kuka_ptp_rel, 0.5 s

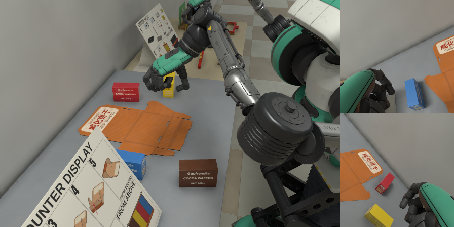R joints -38 76 95 114 93 -98 10, 365 -467 315, 0 -1 -100, 100 0 0, 31, tips 16 15 109, 16 78 109, 6 44 75, -10 40 67, -22 39 60. L joints 116 17 -78 99 70 -97 78, 505 -42 270, 0 -1 -100, -100 0 0, 31, tips 16 -15 109, 16 -78 109, 6 -44 75, -10 -40 66, -21 -39 60. Torso joints 188. Base. Camera 534 688 683, -4 -83 -55, -100 6 -1

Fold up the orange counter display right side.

R: PTP_REL {A1 0.19, A2 0.56, A3 0.35, A4 0.89, A5 0.05, A6 -0.50, A7 1.22}
R: GRIP(28.9)
R: SET_thumb({thumb_x 0.2, thumb_y 1.9, thumb_z -1.9})
R: SET_index({index_x 0.7, index_y -0.9, index_z -1.5})
R: SET_middle({middle_x 0.3, middle_y 0.8, middle_z -0.5})
R: SET_ring({ring_x 0.0, ring_y -0.6, ring_z 0.0})
R: SET_little({little_x 0.4, little_y 0.0, little_z 0.0})
L: PTP_REL {A1 -0.21, A2 1.32, A3 0.27, A4 1.09, A5 0.12, A6 0.19, A7 -0.08}
L: GRIP(29.1)
L: SET_thumb({thumb_x 0.1, thumb_y -1.9, thumb_z -1.9})
L: SET_index({index_x 1.2, index_y 0.9, index_z -1.8})
L: SET_middle({middle_x 0.4, middle_y 0.2, middle_z -0.3})
L: SET_ring({ring_x 0.1, ring_y -0.7, ring_z 0.1})
L: SET_little({little_x -0.3, little_y 0.3, little_z 0.0})
SET_base({forward 4.2, left -77.3, turn_left -13.45})
